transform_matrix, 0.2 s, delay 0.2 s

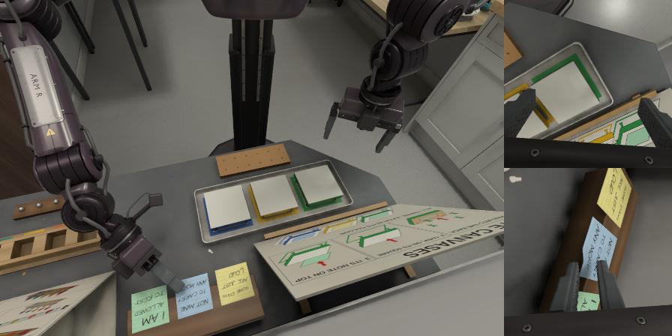R 678 -161 879, 47 63 -62, 39 48 78, 18. L 390 227 971, 0 0 -100, 34 94 0, 110. Base. Camera 772 -24 1415, -56 3 -83, 2 100 2
right matrix: -0.792 0.393 0.466 0.678 0.609 0.483 0.629 -0.161 0.023 0.783 -0.622 0.879; gripper: 0.018
left matrix: -0.940 0.342 0.004 0.390 0.342 0.940 0.000 0.227 -0.004 0.001 -1.000 0.971; gripper: 0.110
base: 0.000 0.000 0.000

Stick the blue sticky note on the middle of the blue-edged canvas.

right matrix: -0.794 0.390 0.466 0.679 0.608 0.481 0.632 -0.156 0.022 0.785 -0.619 0.884
left matrix: -0.940 0.343 0.003 0.391 0.343 0.940 -0.001 0.228 -0.003 0.000 -1.000 0.970
base: 0.000 0.000 0.001
